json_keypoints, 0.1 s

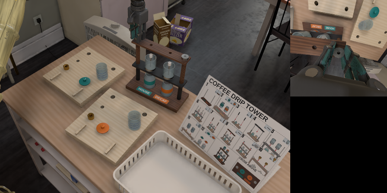R 910 -398 1176, 0 0 -100, 38 93 0, 27. Base. Camera -210 -840 2089, 63 22 -75, 35 -94 2
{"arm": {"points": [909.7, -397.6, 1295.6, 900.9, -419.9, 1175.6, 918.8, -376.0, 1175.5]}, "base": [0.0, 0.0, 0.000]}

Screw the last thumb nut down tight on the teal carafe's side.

{"arm": {"points": [909.5, -396.9, 1296.2, 904.5, -415.7, 1176.3, 915.1, -379.3, 1176.1]}}
